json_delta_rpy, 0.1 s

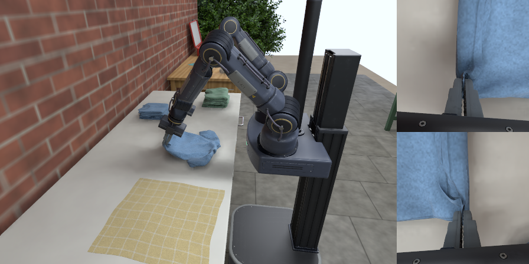R 543 -113 881, 42 5 -91, 91 0 42, 2. L 545 102 882, 42 -6 -90, -91 2 -43, 3. Base. Camera 212 1088 1457, 16 -88 -46, -99 -17 -3

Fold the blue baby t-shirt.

{"right": {"position": {"x": 10.4, "y": -0.2, "z": -6.7}, "rotation": {"roll": 0.0, "pitch": -0.9, "yaw": 0.0}, "grip": 0.00}, "left": {"position": {"x": 10.8, "y": -0.2, "z": -6.7}, "rotation": {"roll": 0.0, "pitch": -0.7, "yaw": -0.2}, "grip": 0.00}}
